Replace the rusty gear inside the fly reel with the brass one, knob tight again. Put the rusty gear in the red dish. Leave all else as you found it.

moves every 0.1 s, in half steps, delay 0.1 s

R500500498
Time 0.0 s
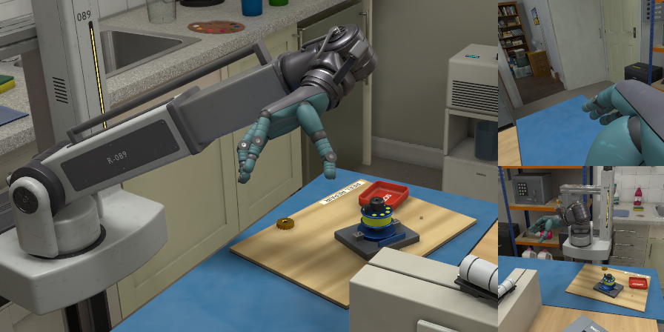C524 R508612497501565424402486486093t515490622i521603619m504605623r487605619l472601598e512596550

hold
Ri501500500r500493502l500498501
Ri502500500m501500500r500464501l501481507
Rm502500500r501442485l504457503
Rm502500500r503439464l509440482
Ri501500500r504461462l509452467
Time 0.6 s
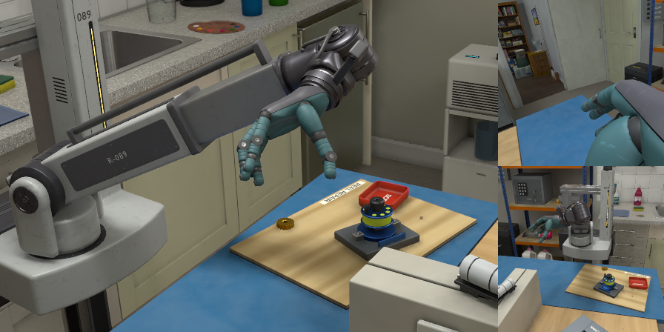C524 R508612497501565424402486486093t515490622i523603619m505605623r487571621l473582605e512596550

Rr503484472l507474470
Rr501497489l503492483
Rr500499495
Rr500499497
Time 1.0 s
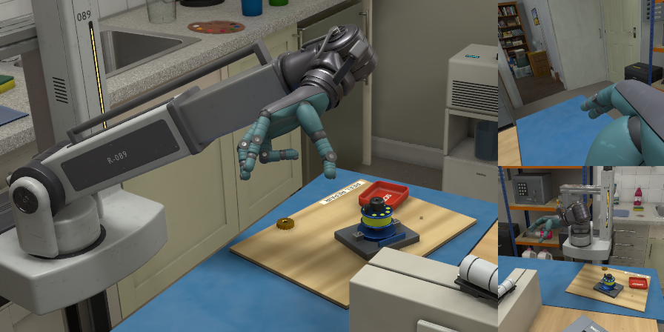C524 R508612497501565424402486486093t515490622i524603619m506605623r491532581l481533573e512596550

hold
Re500500498
R499502496e500500500
Rr500500499e498498500
Re498498500
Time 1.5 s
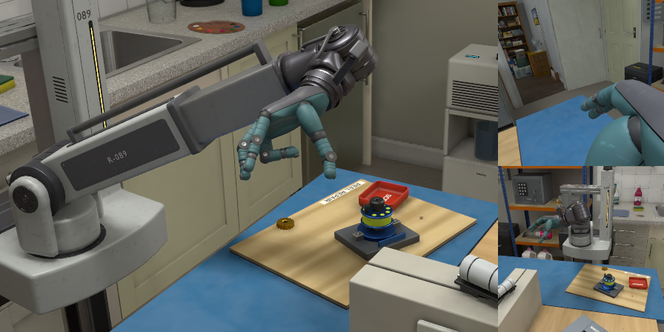C524 R508612497501565424402486486093t515490622i524603619m506605623r491531579l482532571e512596550

Re500498500
R501502498e500496502
Re500496502
Re498496500
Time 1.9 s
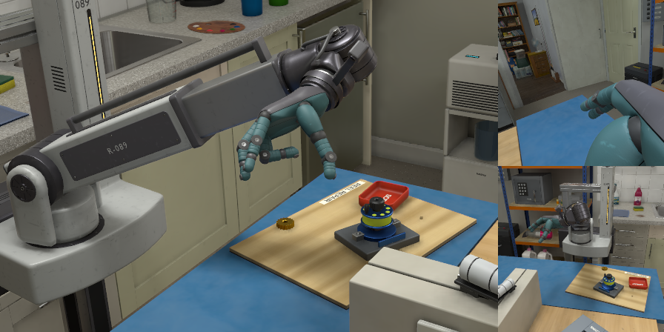C524 R508612497501565424402486487093t515490622i524603619m506605623r491532579l482532571e512596550

Re498494500
Re498492500
Re498494500
Re498494500
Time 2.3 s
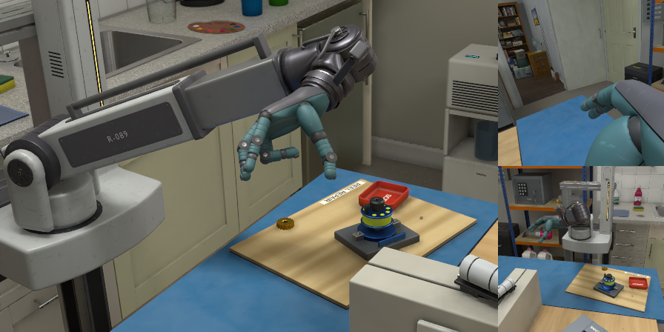C524 R508612497501565424402486487093t515490622i524603619m506605623r491532579l482532571e512595550

Re498492500
Re498492500
Re498492500
Re498492500
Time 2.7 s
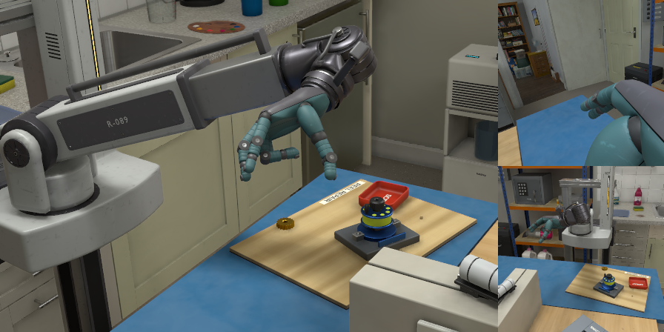C524 R508612497501565424402486487093t515490622i524603619m506605623r491532579l482532571e511593551

Re498492500
Re498492500
Re498490500
R500498498e498490500
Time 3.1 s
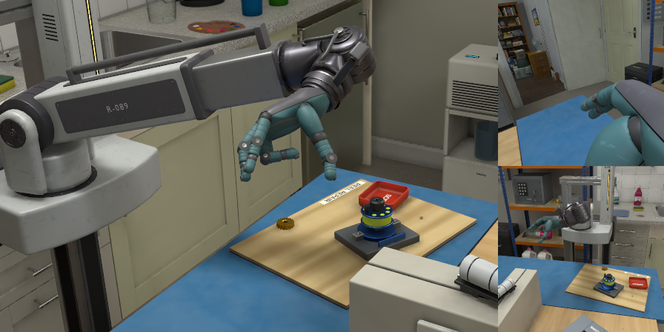C524 R508612497501565424402486487093t515490622i524603619m506605623r491532579l482532571e511592551

Re500492502
Re498492500
Re500492500
Re500494500
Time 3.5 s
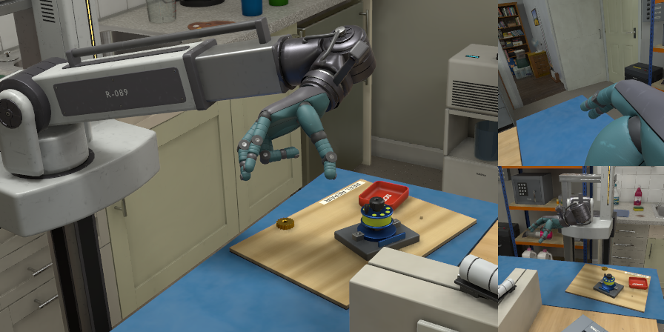C524 R508612497501565424402486487093t515490622i524603619m506605623r491532579l482532571e511590551

Re500494500
Re498494500
R501498498e498492499
Re502494500
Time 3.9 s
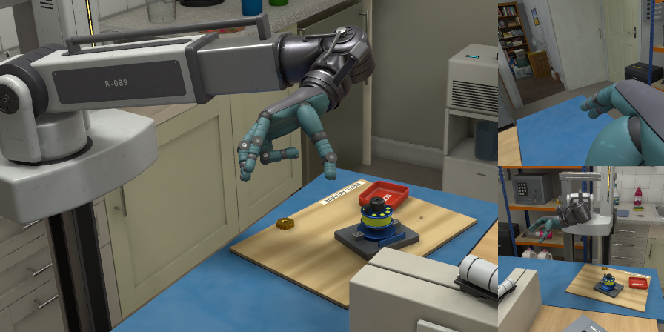C524 R508612497501565424402486487093t515490622i524603619m506605623r491532579l482532571e510589551

hold
R499498496e500496500
hold
hold
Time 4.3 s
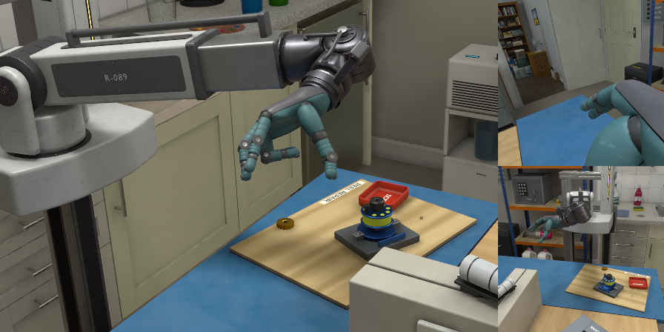C524 R508612497501565424402486487093t515490622i524603619m506605623r491532579l482532571e511589551

hold
hold
R506504509504496501500t500502500i500499500m500498500
R512510524507492502500t500505500i500496501m500495500
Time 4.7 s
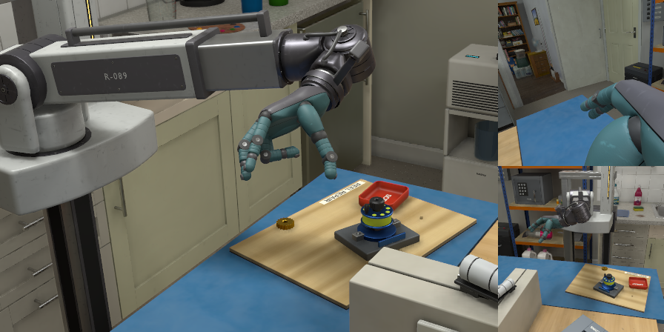C524 R508612497501565424402486486093t515490622i524603619m506605623r491532579l482532571e511589551

R524518548514486507500t500508500i500493502m500492500
R534526566521480509500t500510500i500491503m500490500
R542532580525478510500t500511500i500491503m500489500
R543534584525476510500t500511500i500491502m500489500
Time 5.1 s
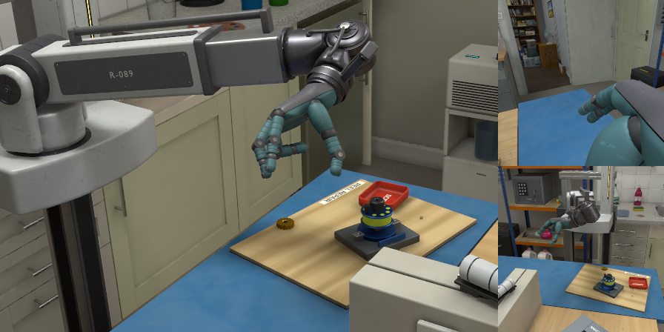C524 R514616509506573432405484474081t515500622i524595622m506595623r491532579l482532571e512589559

R543534586527474510500t500511500i500491501m500489500
R543534586527474510500t500509500i500490500m500489500
R545534586527474510500t500507500i500490500m500489500
R547536585527474510500t500505500i500490500m500495500
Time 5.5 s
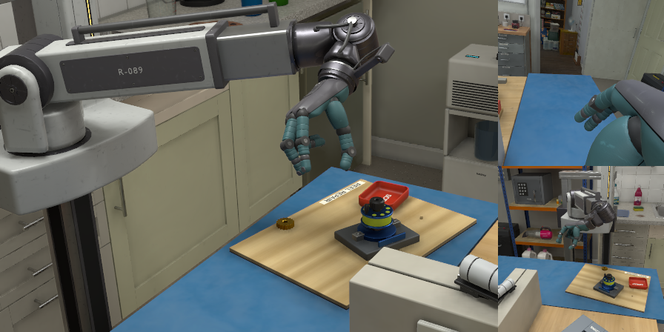C524 R523624528511585448413483454055t515512622i524583623m506582623r491532579l482532571e515590573

R547536585527474510500t500505500i500495500m500495500
R545534586527476510500t500506500i500496500m500497500
R545534586530476511500t500501499i500497499m500496499r500500499l501500500
R547536585530474511500t501516496i499488499m500488497r500499496l501500497
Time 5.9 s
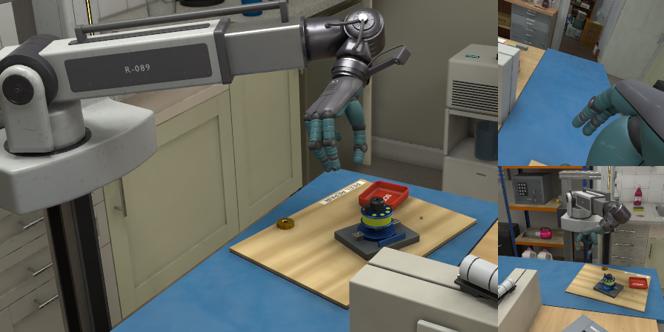C524 R533632547512593466424487437042t515519622i524575623m506575623r491532579l482532571e520592585

R547538585527474510500t500498500i500499500m500499500r500500499l500501500
R547536583527474510500t500499501
R545534582527476510500t499495502
R543530576525478508500
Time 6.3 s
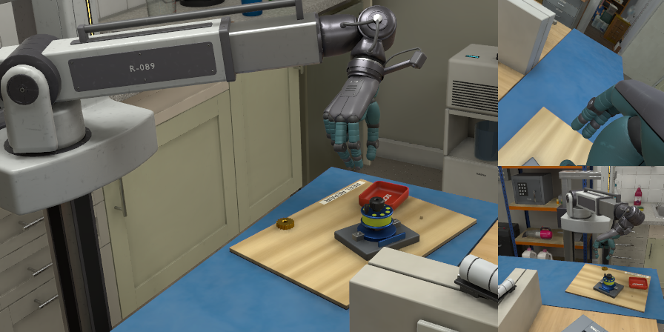C524 R542640566508599487438495422037t515521622i524572623m506573623r491532578l481533570e526594596

R532522554518482506500i500501500l501500501
R521516534514488505500
R510508514
R503502503
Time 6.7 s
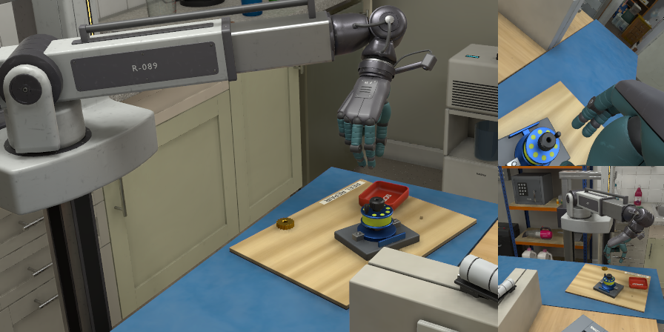C524 R548644577504600499446501416038t515521622i524574623m506574623r491532578l482533570e532595603

hold
hold
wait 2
R501500496
R501498494
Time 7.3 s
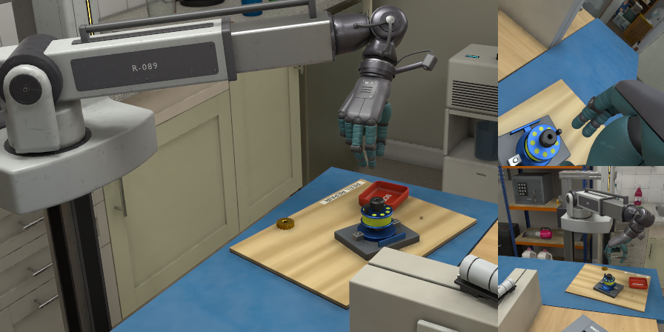C524 R548644578505600499446502416038t515521622i524574623m506574623r491532578l482532570e532595603

hold
hold
hold
R501504494500490500500t500503499
R500510492500480502500t500501499i500499500
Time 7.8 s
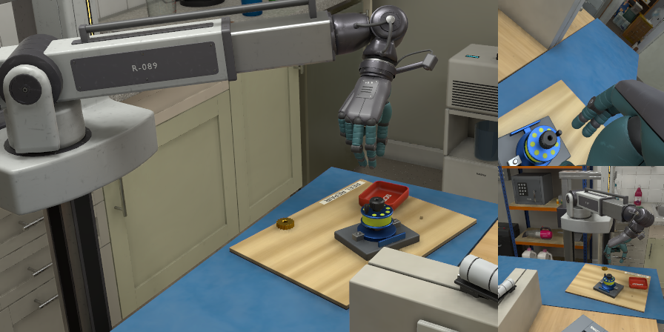C524 R548644577505600499446502416038t515521622i524574623m506574623r491532578l482532570e532595603

R499514488500472502500t500501500
R501516485500466502500
R501516485499462502500
R501516485499462502500
